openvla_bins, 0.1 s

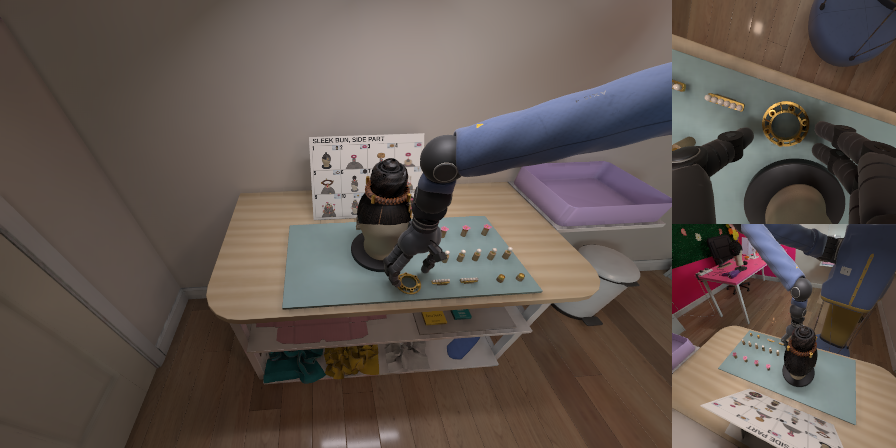R 211 137 752, 0 75 66, -95 22 -24, 76, tips 0 -50 176, 15 48 178, -15 48 178. Base. Camera 658, 0 -75 -66

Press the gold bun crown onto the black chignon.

128 128 128 128 128 128 129 128 128 128 128 128 128 128 128 128 128 128 128
